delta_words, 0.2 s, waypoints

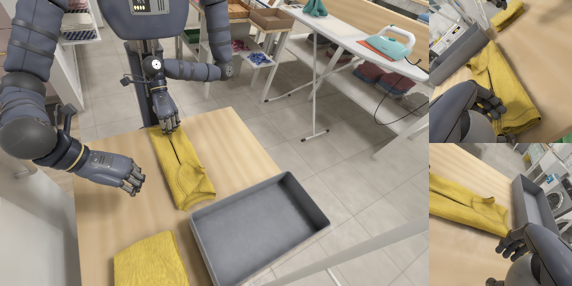R -181 485 241, 0 100 0, 99 0 12, 40, tips 15 19 124, 21 74 125, 4 74 125, -13 75 121, -28 77 109. L -128 571 514, 4 100 -9, -44 10 89, 31, tips 15 -21 125, 21 -68 125, 4 -65 125, -12 -65 122, -28 -67 109. Base. Camera 1389, 9 77 63, 99 -12 0

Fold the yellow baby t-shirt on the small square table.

R near 1 open 1t500500501i500500500m500500500r500500500l500500500 L right 2 down 3 near 4 tipaway 0 close 11t500493500i500505500m500505500r500505500l501505500 B500500500
